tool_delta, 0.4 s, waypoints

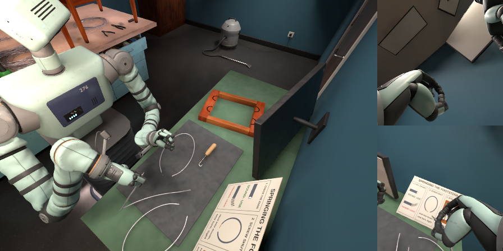R -136 520 235, 40 87 27, 76 -16 -62, 0, tips 15 32 90, 16 43 92, 6 37 54. L -41 510 348, 77 -5 -63, -7 98 -16, 0, tips 14 -34 90, 17 -42 92, 6 -37 57. Base. Camera 834, 1 76 66, 100 -1 0

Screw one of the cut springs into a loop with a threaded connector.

R500500500500500500501t501512492i501489493m500500500 L500500500t501498499i500503498m500500498 B500500500
